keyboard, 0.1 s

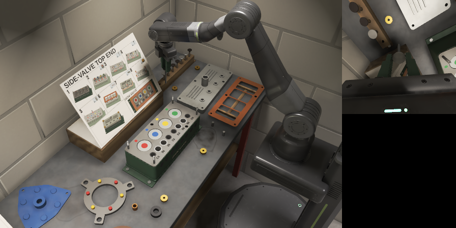R -20 951 1230, 0 100 1, 53 1 -85, 28. Base. Camera 1149, 0 71 70, 100 0 0

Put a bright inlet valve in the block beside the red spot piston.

> d12 r6 s21 x27
